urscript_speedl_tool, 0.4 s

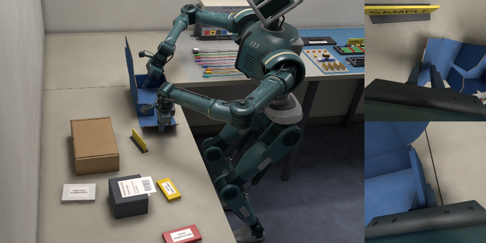R -89 1085 1787, -43 90 -10, -22 0 97, 9. L 1 1059 1438, -7 95 30, -22 -30 93, 25. Base. Camera 1105, 5 58 81, 100 -8 0

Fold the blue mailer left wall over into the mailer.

speedl(in_tool([0.000, 0.000, 0.000, 0.00, 0.00, 0.00]), a=5) # right
rq_move(240) # right
speedl(in_tool([0.000, 0.057, -0.024, 0.00, -0.01, 0.00]), a=5) # left
rq_move(255) # left
set_base([0.000, 0.000, 0.000])
